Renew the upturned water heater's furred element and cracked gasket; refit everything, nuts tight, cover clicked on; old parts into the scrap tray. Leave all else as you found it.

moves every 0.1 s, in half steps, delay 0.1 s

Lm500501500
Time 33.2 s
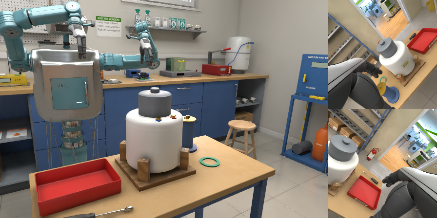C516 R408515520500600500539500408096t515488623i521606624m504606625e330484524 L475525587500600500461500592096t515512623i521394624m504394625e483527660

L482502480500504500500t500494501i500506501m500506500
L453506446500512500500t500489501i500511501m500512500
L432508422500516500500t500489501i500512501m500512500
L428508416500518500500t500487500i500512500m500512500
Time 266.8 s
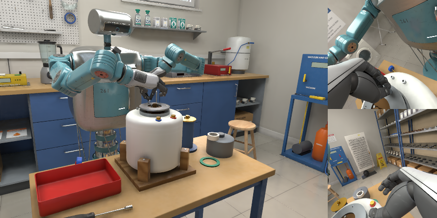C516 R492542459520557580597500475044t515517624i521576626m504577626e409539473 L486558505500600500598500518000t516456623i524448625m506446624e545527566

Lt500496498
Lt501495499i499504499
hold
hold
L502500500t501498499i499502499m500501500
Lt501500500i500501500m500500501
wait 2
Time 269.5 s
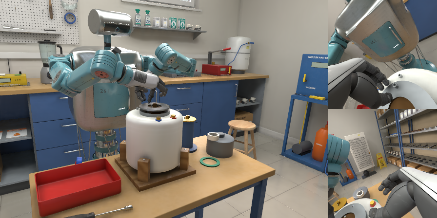C516 R492542459520557580597500475044t515517624i521576626m504577626e409539473 L483559500500600501584501445016t515469624i524438625m506438625e530527546

hold
hold
L504500500
L529500507
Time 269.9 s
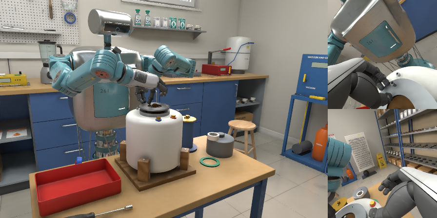C516 R492542459520557579597500475044t515517624i521576626m504577626e409539473 L483561501500600500582500443016t515469624i524438625m506438625e529528545

L552500519
L538500543
L511502557
L474502543i499505499
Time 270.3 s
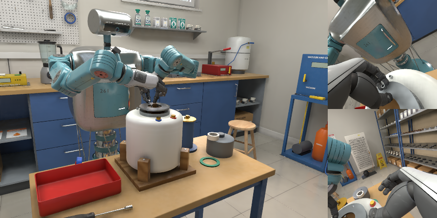C516 R491542459520557580597500475044t515517624i521576626m504577626e409539473 L489561505499600499582500443018t515469624i524436626m505435626e534529550

L450500505i500501499m501503499e486496483
L460500460m501500500
L492500438i500499500
L528500459t494497500
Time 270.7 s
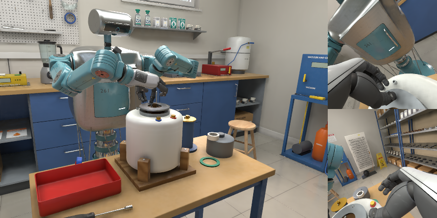C516 R492542460520557579597500475044t515517624i521576626m504577626e409539473 L483561505500600500583500444019t521472625i524439625m507438625e533529549

L552500501t496498500
L540500542t499499500
L514500559i500507499e538502545
L474500541i500505499e514498517
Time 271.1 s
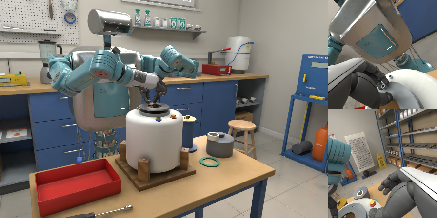C516 R491542459520557580597500475044t515517624i521576626m504577626e409539473 L489561506499600499582500443019t515469624i524436626m506434626e534530550

L448500503i500501500m500503499e484496481
L460500462
L488502439
L497502452t494497499
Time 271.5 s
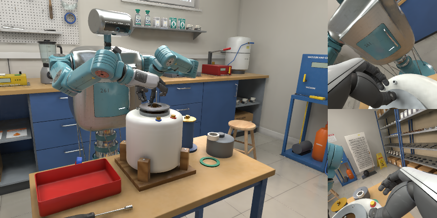C516 R492542460520557579597500475044t515517624i521576626m504577626e409538473 L483561505500600500583500444019t522472625i524438625m507438625e533529549

L500500482t496498499
hold
Lt498500500
L500500498
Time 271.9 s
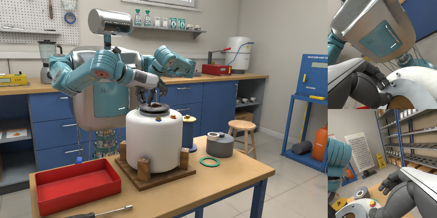C516 R492542460520557579597500475044t515517624i521576626m504577626e409538473 L483561501500600500582500443016t515469624i524438625m507438625e529529545

L497500514
L492500547
L508500558
L540500542e536500541
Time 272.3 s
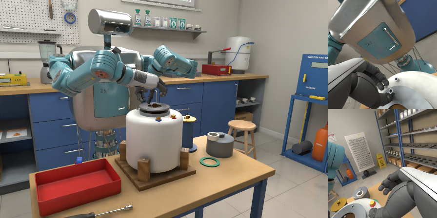C516 R492542459520557580597500475044t515517624i521576626m504577626e409538473 L482561506500600499582499443018t512471624i524438625m507438625e532529548

L553502509t507496500
L537500466t508494500
L499498446t502498500
L459500454
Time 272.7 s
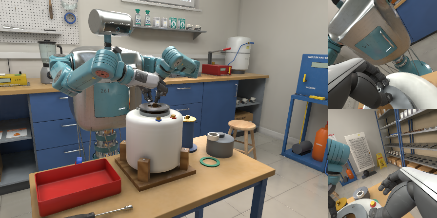C516 R492542460520557579597500475044t515517624i521576626m504577626e409539473 L490561506499600500582501443019t515469624i524438625m508431627e535529551

L451502489m499509498
L463500532m499503499
L499498552m499500500e534500537
L540500542m500499500
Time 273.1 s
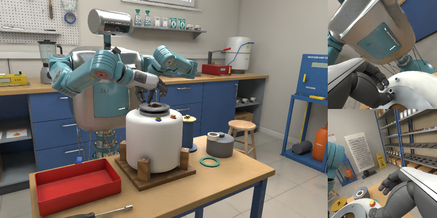C516 R492542459520557580597500475044t515517624i521576626m504577626e409539473 L482561506500600499582500443018t512471625i524437626m506439625e532530548

L555502511t507496500
L537500468t507494499
L499500446t502498500
L457500452
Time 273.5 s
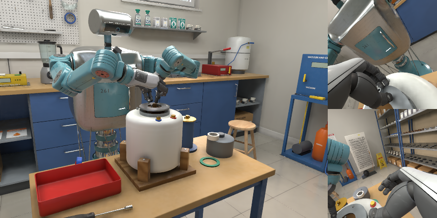C516 R492542460520557579597500475044t515517624i521576626m504577626e409539473 L490561506499600500582501443019t516468624i524438626m508431627e535529551

L451502487t499501500m499509497
L463500532e511498513
L499498554m500501500
L540498544
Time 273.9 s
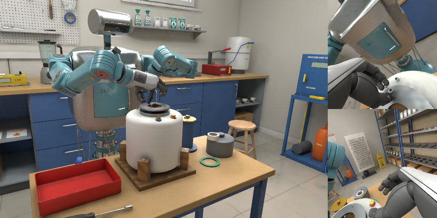C516 R492542459520557580597500475044t515517624i521576626m504577626e409539473 L482561506500600499582500443017t513470624i524437626m507438625e532529548

L553502509t507496500m500499501
L537500464
L499500446
L460500456
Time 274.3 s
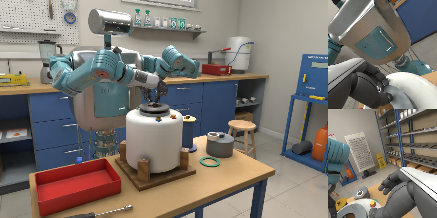C516 R492542460520557579597500475044t515517624i521576626m504577626e409539473 L490561505499600500582501443020t515469625i524438626m508430628e535530551

L453502474m499508497
L471500487
Lm500501500e498492496
hold
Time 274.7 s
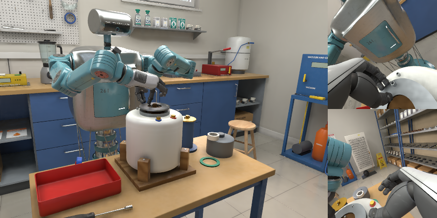C516 R492542459520557580597500475044t515517624i521576626m504577626e409539473 L483561500500600500582500443015t516468624i524437626m506438625e529529545

hold
L510502521
L522502538500492500500
L521500530500454500500
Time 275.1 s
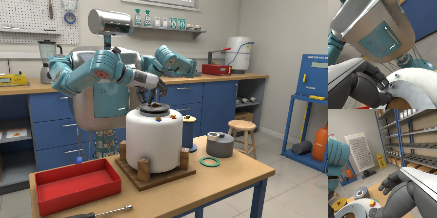C516 R492542459520557580597500475044t515517624i521576626m504577626e409539473 L484561503500600500583500444016t516468625i524438626m506438626e531529546

L513500509500422500500e550502566
L506500499502438502500e535498549
hold
L500500498500496500500
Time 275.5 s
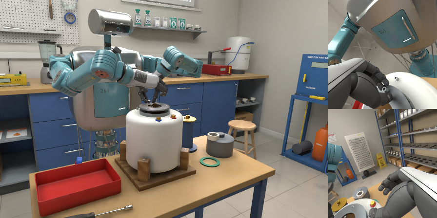C516 R492542460520557579597500475044t515517624i521576626m504577626e409539473 L487561506500600500598500481016t516468625i524438626m507438626e540529558

hold
hold
Lt500495500i500505500m500506500
hold
Lt500495500i500506500m500506500
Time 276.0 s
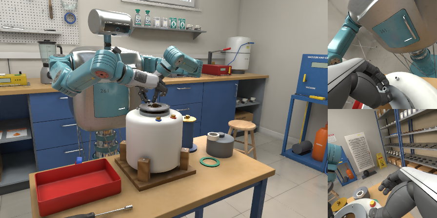C516 R492542460520557579597500475044t515517624i521576626m504577626e409539473 L487561505500600500598500481014t516468625i524438626m507439626e540529558

Lt499495500i500506500
Lt499495500i500506500m500500499
Lt500495500i500501499m500500499
Lt500498499i499503499m500503499
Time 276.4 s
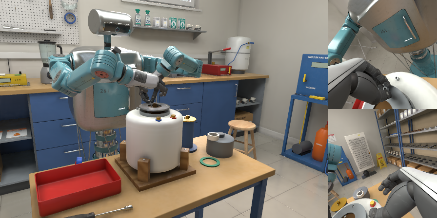C516 R492542460520557579597500475044t515517624i521576626m504577626e409539473 L487561505500600500598500481003t515462625i524444626m507443626e540529558

Lt501494497i499504498m500506498
Lt501492496i498506498m499508497
hold
Lt501492497
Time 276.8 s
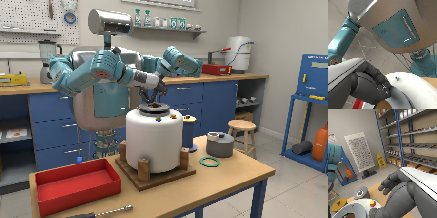C516 R492542459520557579597500475044t515517624i521576626m504577626e409539473 L487561505500600500598500481001t515461624i524445626m507444625e540529558

L500500500500494500500m500504498
L502500500500460500500
L502500502500424500500i499506498
L502500502500406500500
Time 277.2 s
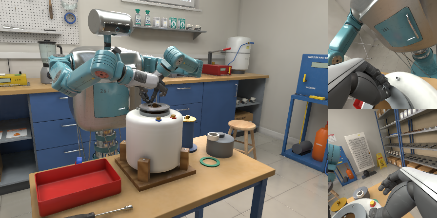C516 R492542459520557580597500475044t515517624i521576626m504577626e409539473 L487561505500600500600500492000t515461624i524445626m506445625e542529560

L500500502500402500500e531478571
L500500502500400500500
L500498502498400500500
L498498502498400500500
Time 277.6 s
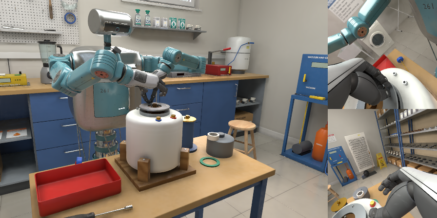C516 R492542459520557580597500475044t515517624i521576626m504577626e409538473 L487561506501600501582499558000t515460624i524445626m506445625e549526574

L498498500498402502500
L498500500498406502500
L500498500500416500500e485468467
L500496498500448500500
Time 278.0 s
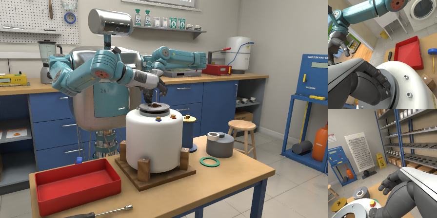C516 R492542460520557580597500475044t515517624i521576626m504577626e409538473 L486561506500600500525500597000t515460624i524445626m506445625e549520576

L500498498500480500500
L500500500
L500500502
hold
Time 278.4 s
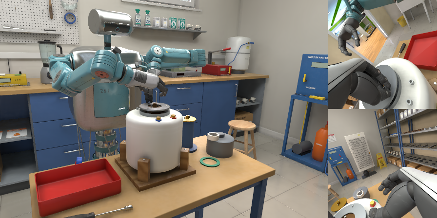C516 R492542460520557580597500475044t515517624i521576626m504577626e409539473 L486561506500600500502500600000t515460624i524446626m506446625e547517572

hold
hold
L500494500
L500488500
L500486500
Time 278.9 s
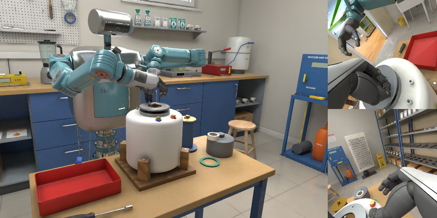C516 R492542459520557579597500475044t515517624i521576626m504577626e409539473 L486560506500600500502500600000t515460624i524446626m506446625e547517573

L500488500
hold
L500498500
hold
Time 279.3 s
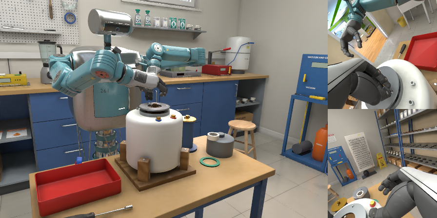C516 R492542459520557579597500475044t515517624i521576626m504577626e409539473 L486558506500600500502500600000t515460624i524446626m506446625e547516573

hold
L503500510500536500500
L504500520500570500500
L508500525500586502500
L508500525500588502500
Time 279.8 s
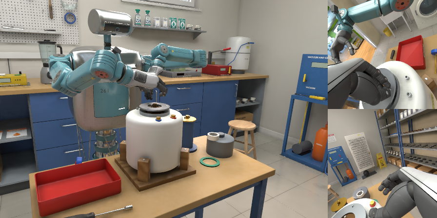C516 R492542460520557579597500475044t515517624i521576626m504577626e409539473 L487558509500600501534499594000t515460624i524446626m506446625e549518578

L506500524498588500500
L506500524498586500500
L506502524500586500500e496516482
L504508524500582500500
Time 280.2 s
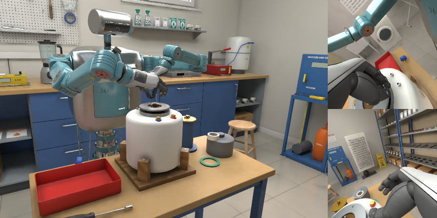C516 R492542460520557579597500475044t515517624i521576626m504577626e409539473 L488558514500600500583500556000t515460624i524446626m506446625e551524582

L504522518500562500500
L503536512500540500500
L503546506500520498500
L500546502500508498500
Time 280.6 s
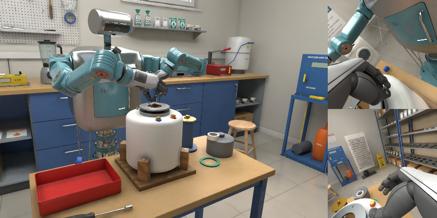C516 R492542459520557579597500475044t515517624i521576626m504577626e409539473 L489563517499600500598501520000t515460624i524446626m506446625e550529578

L498534500
L500518500
L500508500
Li499505498
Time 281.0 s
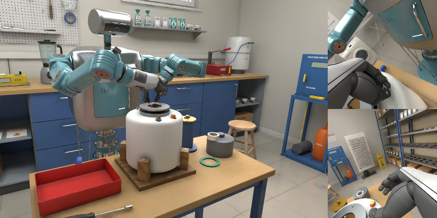C516 R492542459520557579597500475044t515517624i521576626m504577626e409539473 L489569517500600500598500518000t515460624i524446626m506446625e550532578

Lt500497499i499501499m500500499
Lt500505500i500494500m500494500
Lt500511501i501490500m500489501
Lt500512501i501489500m500489501
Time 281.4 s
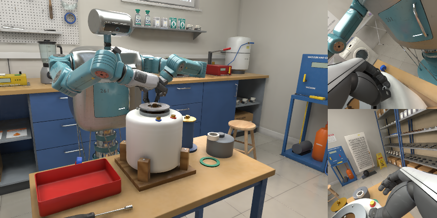C516 R492542459520557579597500475044t515517624i521576626m504577626e409539473 L489570517500600500598500518005t515462624i524443625m506443625e550532578

Li500492500
Lt500504500i499497500m500498500
Lt500501500
hold
L500496500
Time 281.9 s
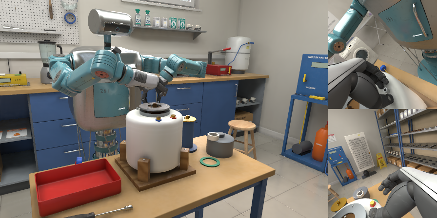C516 R492542460520557579597500475044t515517624i521576626m504577626e409539473 L489570517500600500598500518024t515473624i524434625m506434625e550532578

L500490500
L500474500
L500464500
L500474500
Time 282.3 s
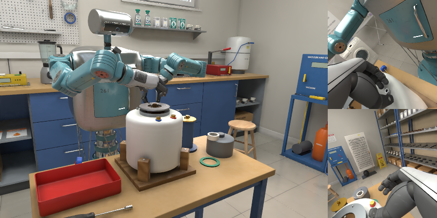C516 R492542459520557580597500475044t515517624i521576626m504577626e409539473 L489567517500600500598500518023t515473624i524434625m506434625e550531578

L500490500
hold
hold
hold
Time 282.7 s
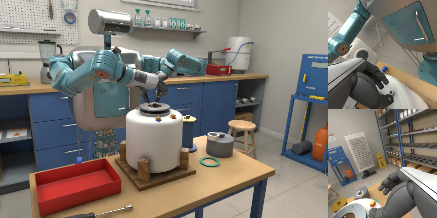C516 R492542459520557580597500475044t515517624i521576626m504577626e409539473 L489564517500600500598500518023t515473624i524434625m506434625e550530577

R465498473500506500500 L500476500e500482498
R433496446500512500500 L501452494502496502500
R413494434500514500500 L505452463513478509500
R416494436500514500500 L511468431526458516500
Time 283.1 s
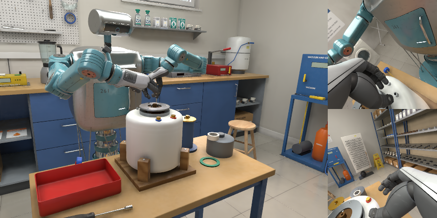C516 R483542453525557578595500470044t515517624i521576626m504577626e404541470 L489557516499600501598501521023t515473624i524434625m506434625e550527577

R419494435500514500500 L518478414532448519500
R419496435500512500500 L516478412532446521500
R416494436500512500500 L516478412530446521500e475486450
R418494436500514500500 L518478414528446523500e476486456
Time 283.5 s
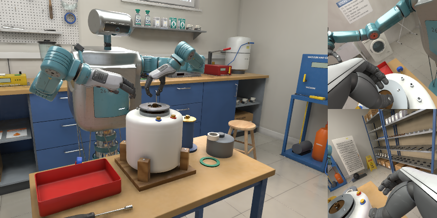C516 R465541439532557575592500460044t515517624i521576626m504577626e392542466 L491552499481596521583504555023t515473624i524434625m506434625e545525566

R418494436500514500500 L518478416527446526500e476492458
R424496441500512500500 L518480416523446528500e478498464
R452496462500508500500 L518480416519446530500
R483500488 L518480420515448533500
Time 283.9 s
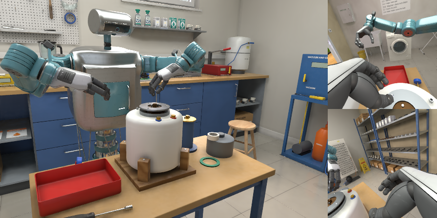C516 R449540427540557572588500452044t515517624i521576626m504577626e383538464 L494547481454585526555504584023t515473624i524434625m506434625e540523558

L519480422513448535500
L518482420511446535500
R500500500 L516480420511444535500
L515482426509448533500
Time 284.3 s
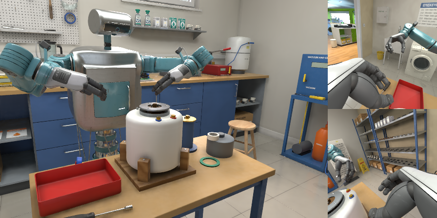C516 R448539426540557572587500451044t515517624i521576626m504577626e382537464 L496542464427567511518503598023t515473624i524434625m506434625e536525553

L510488455506468522500
L502496484501488508500
hold
hold
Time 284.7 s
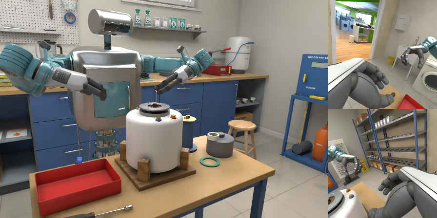C516 R448539426540557572587500451044t515517624i521576626m504577626e382537464 L497539455418557499499500600023t515473624i524434625m506434625e535527551

B500501500
B498508500
B496520500
B493534499
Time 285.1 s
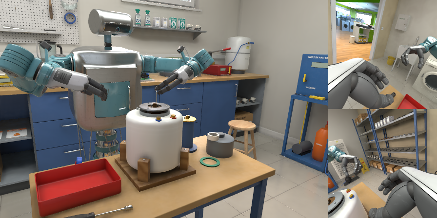C516 R449540427540557572587500451044t515517624i521576626m504577626e382537465 L498539457418557499499500600023t515473624i524434625m506434625e536527552

B490546499
B488554499
B488557499
B488555499
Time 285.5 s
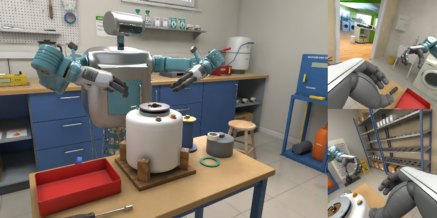C516 R465539442540557572587500451044t515517624i521576626m504577626e396537478 L514539471418557499499500600023t515473624i524434625m506434625e550527565

R500500498 B489550500
B491541500
B494528499
B497514499
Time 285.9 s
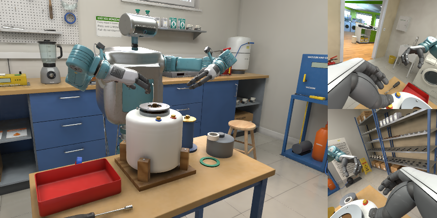C516 R481539457540557571587500451044t515517624i521576626m504577626e413537494 L530539486418557499499501600023t515473624i524434625m506434625e567527580

hold
hold
hold
hold
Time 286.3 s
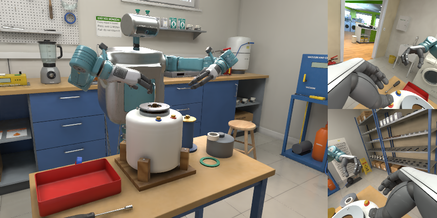C516 R481539458540557571587500451044t515517624i521576626m504577626e416537496 L531539487418557499499500600023t515473624i524434625m506434625e569527582

hold
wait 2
Rt500499500i500502500
Rt500492501i500510501m500505500
Rt500482501i501520501m501515501
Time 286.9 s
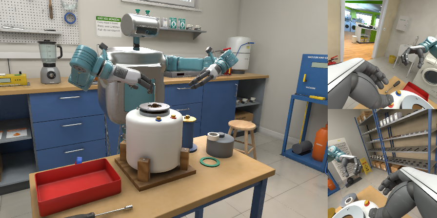C516 R482539458540557571587500451045t515517624i522577626m504577626e416537496 L531539487418557499499500600023t515473624i524434625m506434625e569527582

Rt500475499i502525499m502524500
Rt500477498m502524499
Ri501511498
hold
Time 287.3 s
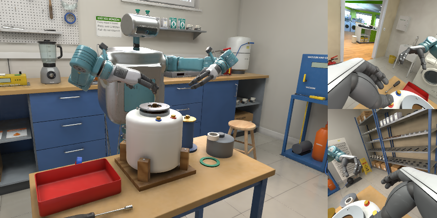C516 R482539458540557571587500451096t515491624i523603625m506602626e416537496 L531539487418557499499500600023t515473624i524434625m506434625e569527582

hold
hold
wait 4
R497506508495508507500t500509501i501497500m500496500 L483512516506484483500t500503500i500496500m500496500
R492510519491514511500t500514501i501491500m500490500 L465526531513470467500t500506500i500494500m500493500
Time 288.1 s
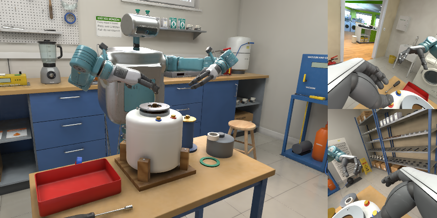C516 R482539458540557571587500451096t515488623i523604625m506606625e416537496 L531539487418557499499500600023t515473624i524434625m506434625e569527582

R487512527489518513500t500516501i500489500m500488500 L452532543514462458500i500494500m500494500
R489514529487520515500t500513500m500488500 L448536543516460456500
R491518529485522515500t500513500i500492499m500488500 L446540545518458454500
R491518531485522515500t500514500i500489500m500488500 L444542548520456452500
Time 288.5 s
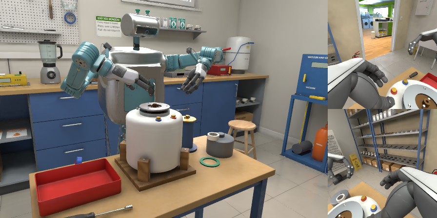C516 R480542462542567561580504440074t515504624i524592626m506594625e405546498 L523547494439578487474495596035t515478624i524428625m506428625e574510592

R489516531486522517500t500514500i500488500m500488500 L450544543518456454500e422406465
R489516531486520517500i500488500m500488500 L457548534514462460500
R491516531485520515500t500502500i500489500m500489500 L470540523509472471500
R491518531485522515500t500501500i500495500m500495500 L485522511505486485500
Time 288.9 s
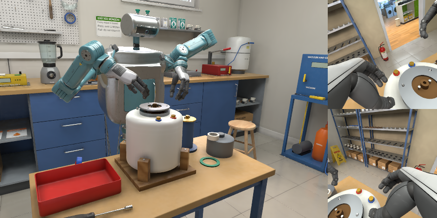C516 R478546468542578547569506428046t515519624i524580625m506580625e395551500 L514557503472595484445498584036t515478624i524428625m506428625e559491586

R491516531486522517500t500498500i501500500m501500500
R491516533486522517500t500507499i500498499m500498499
R493518533488522517500t499500500i500498500m500498500
R491520531488522517500t500504500
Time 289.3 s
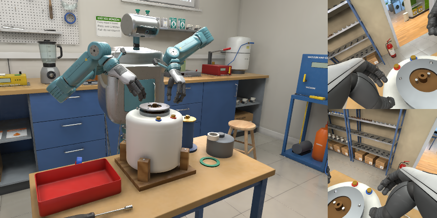C516 R476550474539586533557506418041t515519624i524575625m506575625e390551502 L513560505479597484440500580036t515478624i524428625m506428625e555489583

R491518531486520517500t501513497i499493499m500493498
R491516531486520517500t500503500i500499500m500499500
R493520529488520517500t500497500i500501500m500501500
R494528525489518513500
